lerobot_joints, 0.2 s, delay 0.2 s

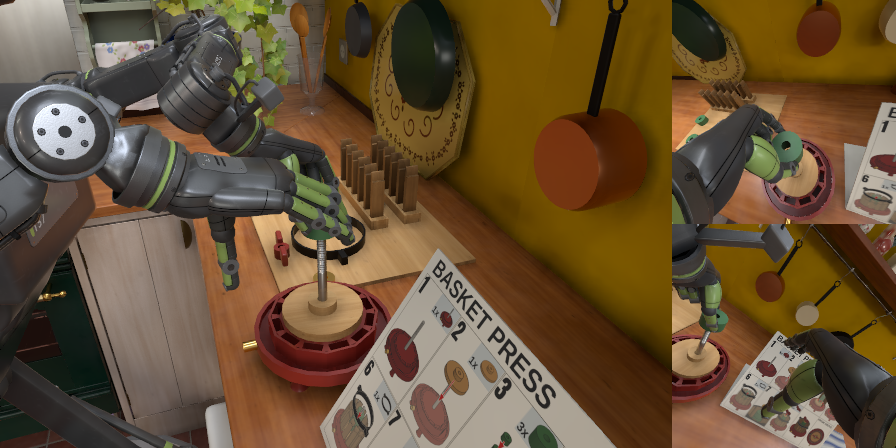R joints 116 76 -86 117 -94 62 -153, 478 -281 1223, 31 11 -94, 89 32 33, 96, tips 15 -12 123, 21 106 124, 4 106 125, -13 107 122, -28 104 102. L joints 112 -4 -92 82 70 -101 141, 513 -101 1160, 33 -27 -90, -64 -77 0, 27, tips 14 -17 124, 16 -74 125, 7 -45 62, -10 -43 56, -22 -42 51. Torso joints 453. Base. Camera 519 -701 1502, 2 86 -51, 100 -3 -1
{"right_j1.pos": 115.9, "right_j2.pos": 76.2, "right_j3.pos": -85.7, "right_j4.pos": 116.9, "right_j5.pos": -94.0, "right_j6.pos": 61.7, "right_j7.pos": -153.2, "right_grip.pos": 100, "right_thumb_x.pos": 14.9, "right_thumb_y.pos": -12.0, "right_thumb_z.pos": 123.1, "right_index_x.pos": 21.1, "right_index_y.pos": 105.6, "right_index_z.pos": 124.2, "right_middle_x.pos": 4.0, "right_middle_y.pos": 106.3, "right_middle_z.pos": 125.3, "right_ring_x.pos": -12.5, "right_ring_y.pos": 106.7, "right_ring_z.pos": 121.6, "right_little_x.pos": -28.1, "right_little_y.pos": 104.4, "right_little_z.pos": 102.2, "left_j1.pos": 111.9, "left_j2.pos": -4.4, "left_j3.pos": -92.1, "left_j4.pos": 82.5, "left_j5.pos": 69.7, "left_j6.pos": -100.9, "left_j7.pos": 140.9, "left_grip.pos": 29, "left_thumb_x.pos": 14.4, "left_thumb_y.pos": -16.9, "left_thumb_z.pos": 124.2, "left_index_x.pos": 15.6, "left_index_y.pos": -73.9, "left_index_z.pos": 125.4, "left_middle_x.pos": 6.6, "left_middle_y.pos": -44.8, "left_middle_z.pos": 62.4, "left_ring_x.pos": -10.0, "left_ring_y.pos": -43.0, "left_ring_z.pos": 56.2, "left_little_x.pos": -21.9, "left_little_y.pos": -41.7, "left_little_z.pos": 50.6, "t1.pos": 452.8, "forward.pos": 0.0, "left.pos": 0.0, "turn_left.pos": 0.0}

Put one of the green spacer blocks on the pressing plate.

{"right_j1.pos": 115.9, "right_j2.pos": 76.2, "right_j3.pos": -85.7, "right_j4.pos": 116.9, "right_j5.pos": -94.0, "right_j6.pos": 61.7, "right_j7.pos": -153.2, "right_grip.pos": 100, "right_thumb_x.pos": 14.9, "right_thumb_y.pos": -12.0, "right_thumb_z.pos": 123.1, "right_index_x.pos": 21.1, "right_index_y.pos": 105.6, "right_index_z.pos": 124.2, "right_middle_x.pos": 3.9, "right_middle_y.pos": 106.3, "right_middle_z.pos": 125.3, "right_ring_x.pos": -12.6, "right_ring_y.pos": 106.7, "right_ring_z.pos": 121.6, "right_little_x.pos": -28.2, "right_little_y.pos": 104.3, "right_little_z.pos": 102.2, "left_j1.pos": 110.0, "left_j2.pos": -3.6, "left_j3.pos": -93.3, "left_j4.pos": 84.4, "left_j5.pos": 68.2, "left_j6.pos": -100.2, "left_j7.pos": 142.6, "left_grip.pos": 13, "left_thumb_x.pos": 15.9, "left_thumb_y.pos": -38.9, "left_thumb_z.pos": 119.3, "left_index_x.pos": 17.3, "left_index_y.pos": -51.8, "left_index_z.pos": 120.1, "left_middle_x.pos": 6.6, "left_middle_y.pos": -44.8, "left_middle_z.pos": 62.4, "left_ring_x.pos": -10.2, "left_ring_y.pos": -42.4, "left_ring_z.pos": 56.0, "left_little_x.pos": -21.4, "left_little_y.pos": -41.2, "left_little_z.pos": 50.9, "t1.pos": 452.8, "forward.pos": 0.0, "left.pos": 0.0, "turn_left.pos": 0.0}
